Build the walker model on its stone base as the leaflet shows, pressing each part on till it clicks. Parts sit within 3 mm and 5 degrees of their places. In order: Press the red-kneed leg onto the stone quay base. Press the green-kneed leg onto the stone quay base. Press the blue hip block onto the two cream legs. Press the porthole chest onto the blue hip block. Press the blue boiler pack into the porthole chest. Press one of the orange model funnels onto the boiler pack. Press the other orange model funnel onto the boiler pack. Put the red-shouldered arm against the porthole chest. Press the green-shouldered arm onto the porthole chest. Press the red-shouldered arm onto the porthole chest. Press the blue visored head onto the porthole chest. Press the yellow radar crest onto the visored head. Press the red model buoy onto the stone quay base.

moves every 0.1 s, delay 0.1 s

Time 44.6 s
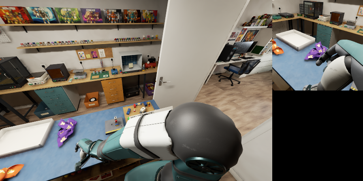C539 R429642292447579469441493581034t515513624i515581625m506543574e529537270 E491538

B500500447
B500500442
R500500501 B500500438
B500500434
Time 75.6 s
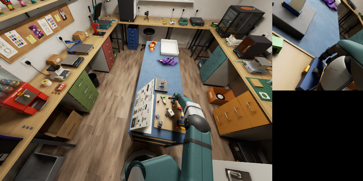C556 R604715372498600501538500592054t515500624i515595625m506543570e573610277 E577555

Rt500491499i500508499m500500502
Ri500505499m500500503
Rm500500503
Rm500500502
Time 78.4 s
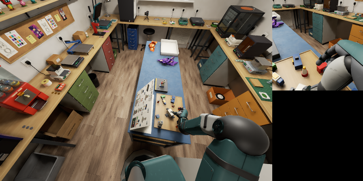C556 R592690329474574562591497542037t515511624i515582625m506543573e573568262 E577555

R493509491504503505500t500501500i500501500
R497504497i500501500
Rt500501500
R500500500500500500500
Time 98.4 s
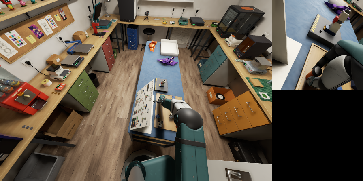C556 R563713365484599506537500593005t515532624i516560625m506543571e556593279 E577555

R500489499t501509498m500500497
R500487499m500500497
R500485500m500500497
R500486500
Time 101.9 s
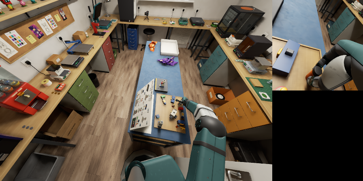C556 R617713360486599509562502578005t516532624i516559625m507545563e581601273 E577555

Rt500498500i500502500
Rt500496500i499504500
Rt501492500i500510500m500500502
Rt500492500i499510500m500499505
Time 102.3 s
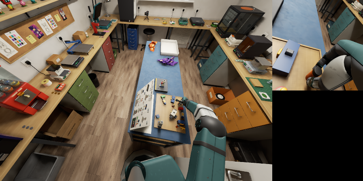C556 R617713360486599509562502578009t515530624i516561625m507545563e581601273 E577555

Rt500496500i500506500m500499504
Rm500499507
Rm500500506
hold
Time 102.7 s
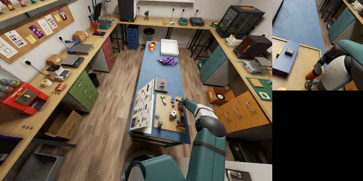C556 R617713360486599509562502578019t515523624i515570626m507544568e581601273 E577555

hold
Rm500500502
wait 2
R499488499
R496475496
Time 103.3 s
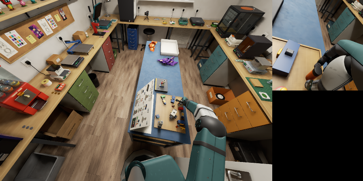C556 R617713360486599509562502578018t515523624i515570626m507543574e581601273 E577555

R487464491500498499500
R478460486499496499500t500495500i500505500
R469459480499495499500
R461462475499493499500
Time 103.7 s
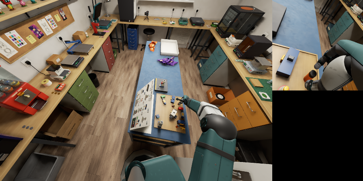C556 R613700357487599509560501580019t515523624i515571626m507543574e578587270 E577555

R457467472499492498500
R455472469498491498500
R454477467498491498500
R453480464498490498500
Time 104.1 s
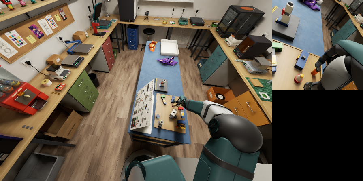C556 R596686345489599507552500586026t515519624i515575626m507543574e570567262 E577555

R454483462498490498500
R455486460498490498500
R456490458498490498500
R457493456498490498500
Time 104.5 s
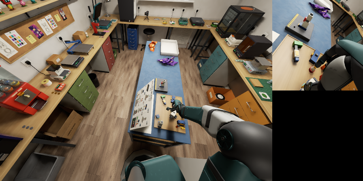C556 R579679329492600504540499592026t515519624i515575626m507543574e561553253 E577555

R461498457498490498500
R466503461499491498500
R475510470499493498500
R482515479499495499500
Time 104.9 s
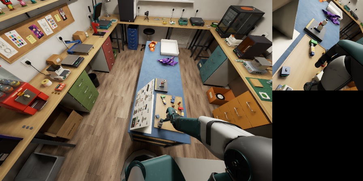C556 R564678312496600502527499596026t515519624i515575626m507543574e554546245 E577555

R490512489
R495505496
hold
hold
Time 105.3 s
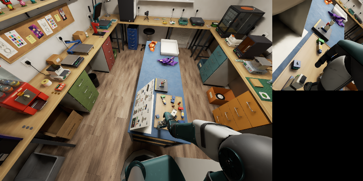C556 R559682306497600501522500597026t515519624i515575626m507543574e553547246 E577555

R500510500
R500521500
R499528500
R499529501
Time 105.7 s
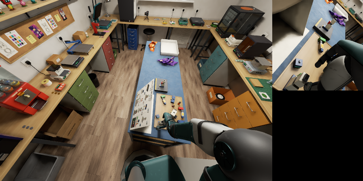C556 R559686306496600501522500597026t515519624i515575626m507543574e553549250 E577555

R499524500
R500518500
R500510500
hold
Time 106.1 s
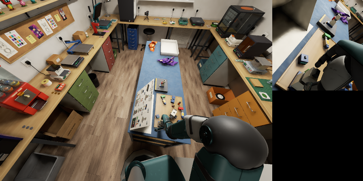C556 R558696306496600501522500597026t515519624i515575626m507543574e554557258 E577555

hold
R500499499500500500500
hold
hold
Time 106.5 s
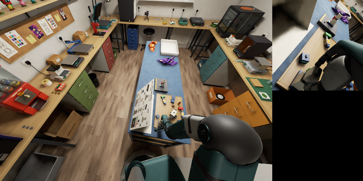C556 R558697306496600501522500597026t515519624i515575626m507543574e555558259 E577555

Rt500505500i500494500
hold
Rt500505500i500494500
Rt500504500i500494500
Rt500504500i500494500
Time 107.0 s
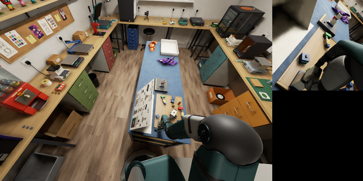C556 R558697306496600501522500597019t515523624i515570626m507543574e555558259 E577555

Ri500494500
Rt499504500i500494500
Rt499500500i500497499
Rt500502500i500496499m500500499
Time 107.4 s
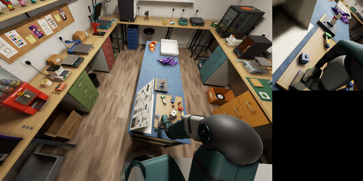C556 R558697306496600501522500597013t515526624i515565626m507543574e555558259 E577555

Rm500500498
Rt501503499i501498499m500500497
Ri500498499
hold
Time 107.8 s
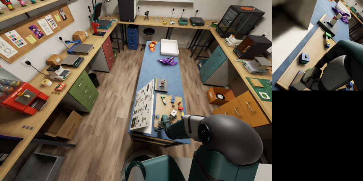C556 R558697306496600501522500597013t515526624i515564626m507544572e555558259 E577555

hold
hold
R501498500
R502496501
R505497503500501500500
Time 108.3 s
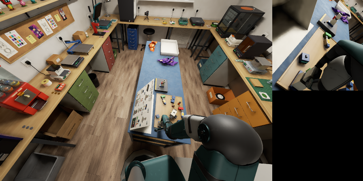C556 R559697306496600501522500597013t516526624i515564625m507544571e555558259 E577555

R507500505500502500500
R506502504
R503503502500500499500
R500502501500495496500
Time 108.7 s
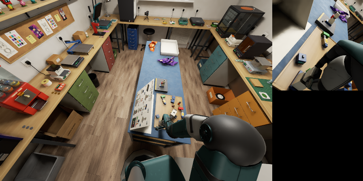C556 R561696307496600501524500597013t516526624i515564625m507544571e556558259 E577555

R499500500499489493500
R499500500498484489500
R499500500499481487500
R498501499500479485500
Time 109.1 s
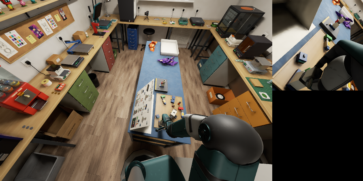C556 R561697307506600500511500599013t516526624i515564625m507544571e555558259 E577555

R498501499501479484500
R498501498502479484500
R498501498504479483500
R498501498505480483500
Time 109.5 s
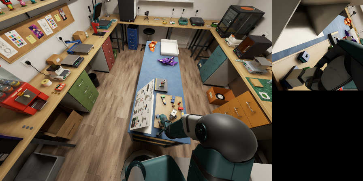C556 R561697307528596506480500598013t516526624i515564625m507544571e554559260 E577555

R498502498507481482500
R498502497508482482500t499502500
R498502496509483482500
R499502497510486483500
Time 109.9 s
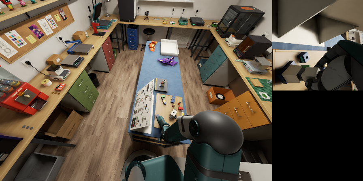C556 R561697307547585525454500589013t516526624i515564625m507544571e552563263 E577555

R499503497511488485500
R500502498509491488500
R500501499505495493500
hold
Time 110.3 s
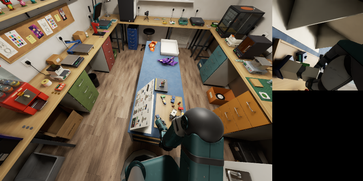C556 R561697307558568545439500579013t515526624i515564625m507544571e552570269 E577555

hold
Ri500498500
Rt500501500i500499500
Rt500499500i500501500
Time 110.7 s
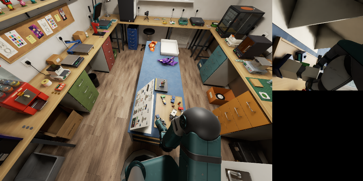C556 R561697307558566547437500578013t515525624i515564625m507544571e551571270 E577555

Rt500497500i500503500
Rt500495500i500506500
Rt500491500i500511500m500500501
Rt500495500i500509500m500500502
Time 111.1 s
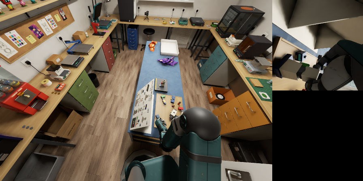C556 R561697307558566547438500578017t515523625i515566626m507544571e552571270 E577555

hold
Rm500500502
hold
hold
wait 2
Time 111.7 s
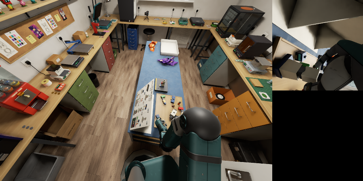C556 R561697307558566547438500578027t515518625i515575626m507543574e552571270 E577555

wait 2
R501490499500501502500t500503500i500497500
R501480500500504505500m500500499
R502478500499508511500t500503500m499500500
R502484501498513517500t500501500i500501500
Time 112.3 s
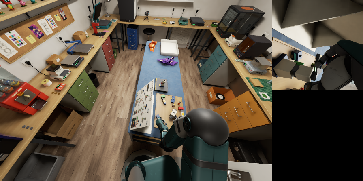C556 R561692307557569544441497580023t515520625i515573626m507543573e551567267 E577555

R503489501498516522500i500501500
R503491502498518523500m500500501
R504492501498519523500
R504494501498520523500
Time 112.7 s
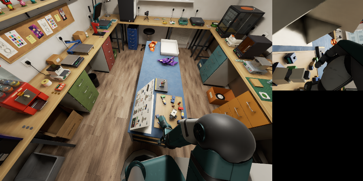C556 R562688307542586530464485592023t515521625i515574626m506543574e553558260 E577555

R504496501498520522500
R504497501498520522500
R504497500499520521500
R504498500499521521500
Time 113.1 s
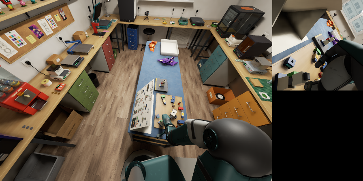C556 R562687307519596519498481598023t515521625i515574626m506543574e554554255 E577555

R504499500499521521500
R504500500499521520500
R504501500499522520500
R504502500499522520500
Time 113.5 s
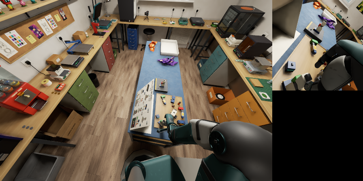C556 R563687307495599515532487594023t515521625i515574626m506543574e556553253 E577555

R504503499499522519500
R504504499499522519500
R504506499499522518500
R504507499499521517500
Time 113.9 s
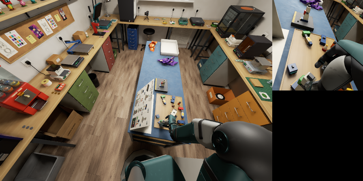C556 R563688307473594519562502578023t515521625i515574626m506543574e558553253 E577555

R503510499500519514500
R502512499500515511500
R500515500500509507500
R499517500
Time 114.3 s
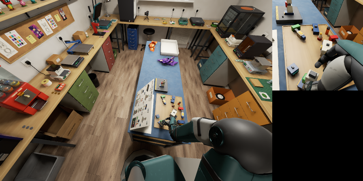C556 R564693307461588527578516561023t515521625i515574626m506543574e559556256 E577555

R500512500
hold
hold
hold
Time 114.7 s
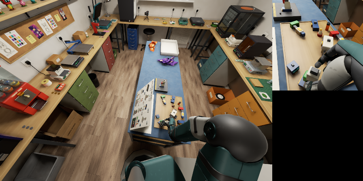C556 R563697307460587527579517559023t515521625i515574626m506543574e560560260 E577555

hold
Rt500505500i500494500
hold
Rt500505500
Rt500505500i500494500
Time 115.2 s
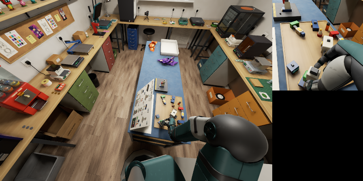C556 R563697307460587528578517560017t515525625i515569626m506543574e560560260 E577555

Rt500505500i500494500
Rt500505500i500494500
Rt500505500i500494500
Rt500502499i500497499
Ri500496499m500500498
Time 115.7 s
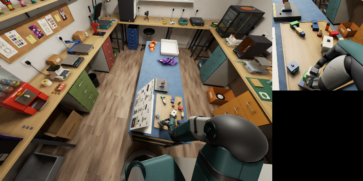C556 R563697307460587528578517560010t515529625i515564626m506543574e560560260 E577555

Rm500500497
Ri500498499
Rm500500498
hold
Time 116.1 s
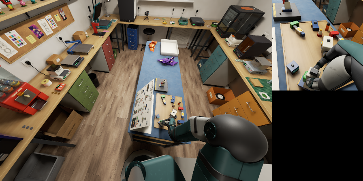C556 R563697307460587528578517560010t515528624i515563626m506544572e560560260 E577555

hold
R502498502
R505496504500501500500
R511496509500502500500
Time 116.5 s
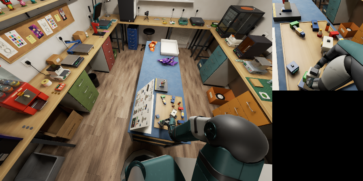C556 R564696308460587528579517559010t515528624i515563625m506544571e560560260 E577555

R516499514500503500500
R519500517500503500500
R519501516500503500500
R514501511500502500500
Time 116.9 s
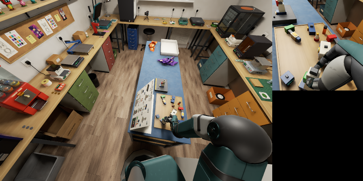C556 R570696314461587529581517556010t515529624i515563625m506544571e562560259 E577555

R509503506
R504502504496495497500
R501500503493489494500
R500499503491484492500
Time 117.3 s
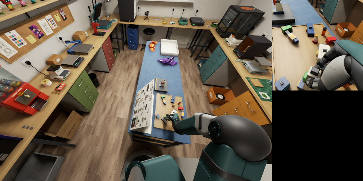C556 R573697316463589524579517558010t515528624i515563625m506544571e564562260 E577555

R500499503490481491500
R499499504490479490500
R499499505490477490500
R498499505492476489500
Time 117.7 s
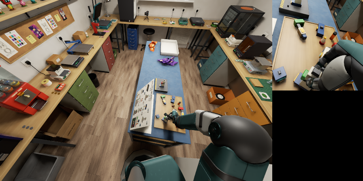C556 R574697317471596502563517576010t515528624i515563625m506544571e563561259 E577555

R498500504493476489500
R498500503494476489500
R497500503495476489500
R496500502496476489500
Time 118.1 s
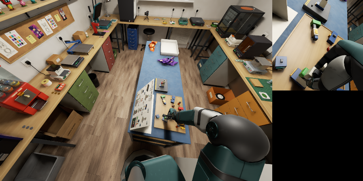C556 R574697318489598486535517592010t515528624i515563625m506544571e562561260 E577555

R496500502497475489500
R496500502498476489500
R496500501499476488500
R496500500501476488500
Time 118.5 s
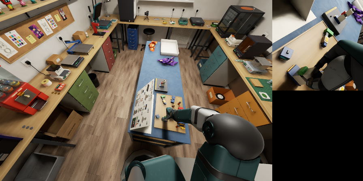C556 R573697319511598482504518598010t515528624i515563625m506544571e560561261 E577555

R496500500502476487500
R496500500502476487500
R497501499503477486500
R497501498505478486500
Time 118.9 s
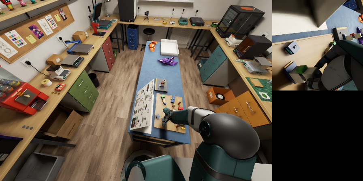C556 R573697319534594492473517595010t515528624i515563625m506544571e558561261 E577555

R496501498506479485500
R496502498508480484500
R497502497509481484500
R498502497509483485500
